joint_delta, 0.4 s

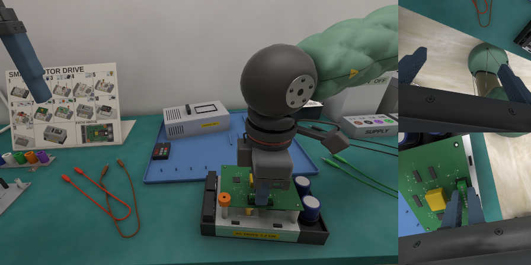R joints 115 21 -95 123 -69 81 26, 503 99 959, 0 0 -100, -96 28 0, 10. L joints 2 123 22 115 130 -94 33, 531 445 1183, 0 0 -100, 0 -100 0, 110. Torso joints 474. Camera 278 228 1251, 84 -10 -53, -16 -98 -7

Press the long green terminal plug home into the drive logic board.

R491498491503487493503490 L498501501498501500499500 T499
